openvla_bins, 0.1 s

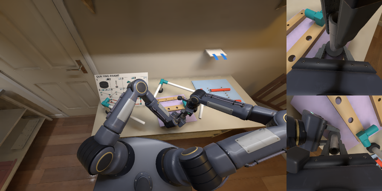R 321 137 735, 1 59 81, 45 -73 52, 27. L 319 181 790, 64 4 77, 54 68 -49, 54. Base. Camera 774, 0 -59 -81

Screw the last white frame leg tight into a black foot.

128 128 128 128 151 159 42 128 128 128 128 128 128 102 128 128 128
